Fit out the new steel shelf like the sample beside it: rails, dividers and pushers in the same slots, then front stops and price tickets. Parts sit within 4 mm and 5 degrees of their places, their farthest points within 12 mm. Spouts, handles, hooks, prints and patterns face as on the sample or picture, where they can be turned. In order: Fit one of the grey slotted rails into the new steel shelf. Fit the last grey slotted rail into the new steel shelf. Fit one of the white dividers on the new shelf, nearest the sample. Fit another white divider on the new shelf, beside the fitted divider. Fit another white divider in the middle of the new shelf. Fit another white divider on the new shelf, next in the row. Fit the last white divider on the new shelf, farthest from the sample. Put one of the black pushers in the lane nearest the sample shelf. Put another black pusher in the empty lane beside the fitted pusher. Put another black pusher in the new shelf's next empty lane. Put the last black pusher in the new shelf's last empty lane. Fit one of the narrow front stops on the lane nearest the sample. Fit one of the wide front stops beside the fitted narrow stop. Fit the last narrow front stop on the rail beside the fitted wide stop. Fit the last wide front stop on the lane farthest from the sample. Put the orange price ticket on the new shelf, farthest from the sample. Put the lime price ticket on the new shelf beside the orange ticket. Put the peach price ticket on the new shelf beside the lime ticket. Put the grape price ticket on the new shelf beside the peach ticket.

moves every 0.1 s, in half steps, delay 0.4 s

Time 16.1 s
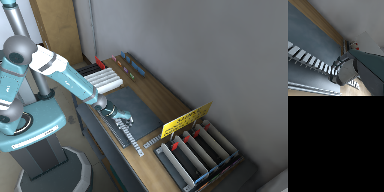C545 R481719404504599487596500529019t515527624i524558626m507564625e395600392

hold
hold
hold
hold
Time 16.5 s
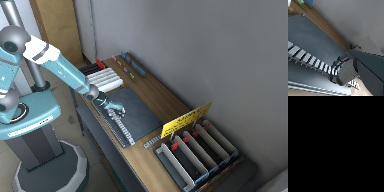C545 R470719418504599487596500528019t515527624i524558626m506564625e385600406

hold
hold
hold
hold
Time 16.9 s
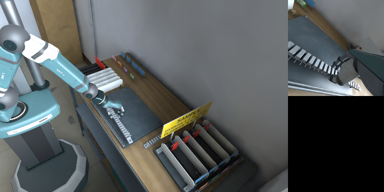C545 R470719419504599487596500528019t515527624i524558626m506564625e384600408

hold
hold
R478508508497494500500
R459516513496490502500
R467514509
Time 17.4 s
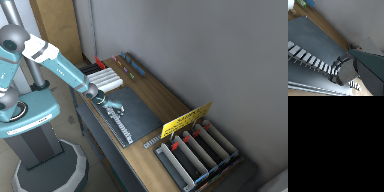C545 R469719419504599487596500529019t515527624i524558626m506564625e384600408

R487506503
hold
hold
hold
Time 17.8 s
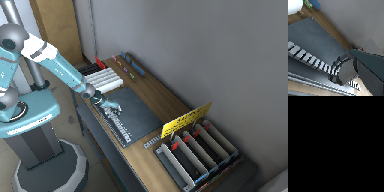C545 R464721421504599485595501533019t515527624i524558626m506564625e382599408

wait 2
R499498502497496500500
R497496503496492502500
R499496504496494502500
hold
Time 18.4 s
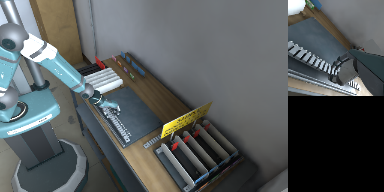C545 R464722421504599485595501533019t515527624i524558626m506564625e382599408

R500500500
hold
hold
hold
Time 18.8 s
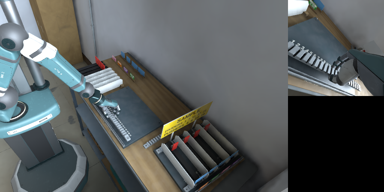C545 R464721421503599483593503536019t515527624i524558626m506564625e382599409

hold
R498502499t500513497
R500504497
R501506498
R500508500i499492498
R500508500
R500508500
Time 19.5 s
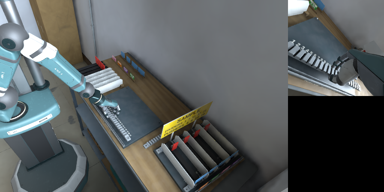C545 R464722421503599483593503536019t515527624i524558626m506564625e382599409

R500508500
R500512500
hold
hold
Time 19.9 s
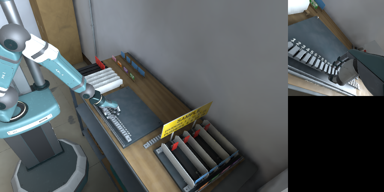C545 R464723421503598483593503536019t514527624i524558626m506564625e383600409

hold
hold
hold
R498500499t503513497i499493497m500497499
R500492500
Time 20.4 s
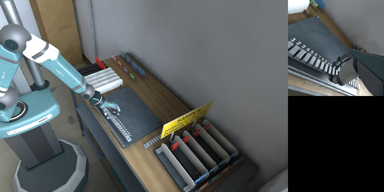C545 R464724421504598483593503536018t513527624i524557626m506564624e384600409

R500492500
hold
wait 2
R498498499504502495500
R498498499505506491500
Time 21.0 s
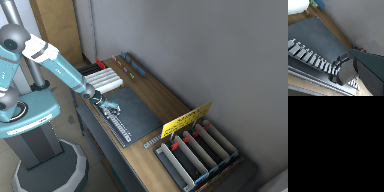C545 R464723421503599483593503536019t515528624i525558626m506564624e383600409

R498498499
hold
hold
hold
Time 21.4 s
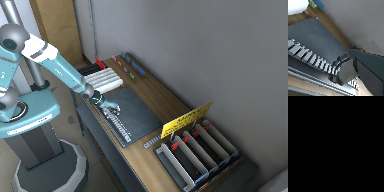C545 R464723421505599484594501535019t515528624i525558626m506564624e383600409

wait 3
R498500499498498499500
R498502499497496497500
hold
hold
R499500502t503512497i497491497
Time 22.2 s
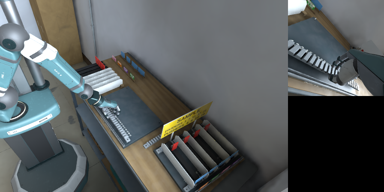C545 R464723421507599485594499534019t515528624i525558626m506564624e382600409

R499502502
R502504501
R504504501
R500502497
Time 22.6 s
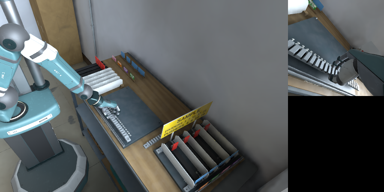C545 R464723421508598484593498535019t515528624i525558626m506564624e383600409

R494502495
R491502495
R494502501
R501504506
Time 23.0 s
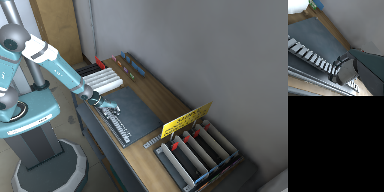C545 R464724421508598484593498535019t516527624i524558626m506564624e383600409

R507504508
R506506502
R501508496
R498508496
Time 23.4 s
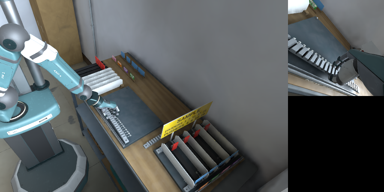C545 R463724421508598484594498535019t516528624i524558626m506564624e383600409

hold
hold
hold
hold
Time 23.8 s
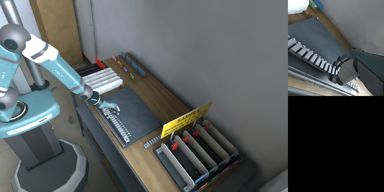C545 R464724421508598484593498536018t516527624i524558626m506564624e384600409

R500500500
R500492500
R500492500
R500494500500500500500t501513497m500498500
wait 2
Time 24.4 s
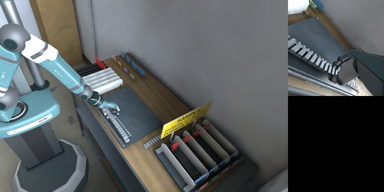C545 R464723421508598484593498536019t516527624i524558626m506564624e383600409

R500496500496496502500
R501496498493492505500
R501496498495494503500
hold
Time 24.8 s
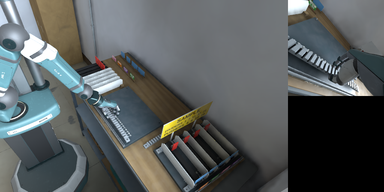C545 R464723421508598484593498536019t515528624i524558626m506564625e382600409

hold
hold
hold
hold
